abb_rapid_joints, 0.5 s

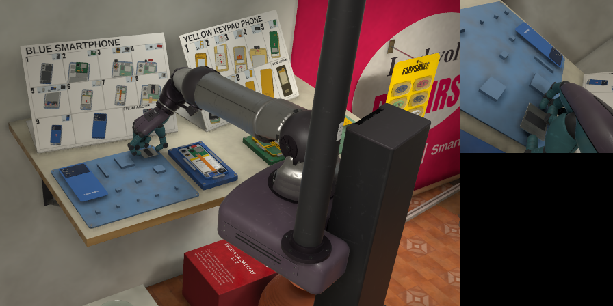R joints 11 97 -55 31 98 84 -121, 676 -151 2, 1 2 -100, 29 96 2, 28, tips 16 17 107, 16 77 108, 6 43 74, -10 40 66, -22 39 60. Torso joints 857. Base. Camera -525 971 1042, 53 -66 -53, -75 -66 7
MoveAbsJ [11.2,96.7,-55.0,31.2,97.7,83.9,-121.1], vmax, fine, tool0;
g_MoveTo 28.1;
Set_thumb [15.7,17.1,106.6];
Set_index [16.0,76.9,107.6];
Set_middle [6.1,43.4,74.4];
Set_ring [-9.7,40.0,65.9];
Set_little [-21.5,39.0,59.5];
Set_torso [856.9];
Set_base [0.0,0.0,0.0];

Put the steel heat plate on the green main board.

MoveAbsJ [10.9,96.7,-54.8,31.5,97.8,83.8,-121.3], vmax, fine, tool0;
g_MoveTo 23.4;
Set_thumb [16.5,20.4,106.6];
Set_index [17.0,71.9,107.6];
Set_middle [6.0,43.4,73.4];
Set_ring [-9.8,40.0,66.0];
Set_little [-21.3,39.0,59.6];
